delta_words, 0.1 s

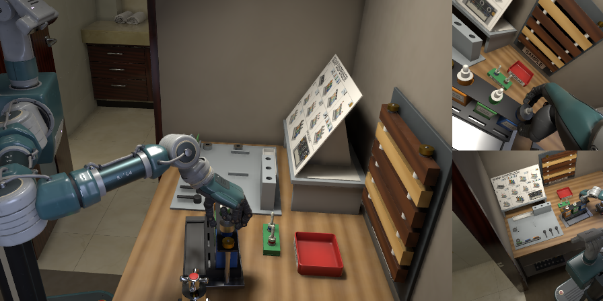R 14 596 760, -1 100 0, 100 1 4, 41, tips 15 19 124, 24 74 125, 7 75 126, -10 40 65, -22 39 58. Base. Camera 750, 1 47 88, 100 -2 0

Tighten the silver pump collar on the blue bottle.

R right 1 ccw 22 tipright 1 open 1t500500500i500500500m500500500r500500500l500500501 B500500500
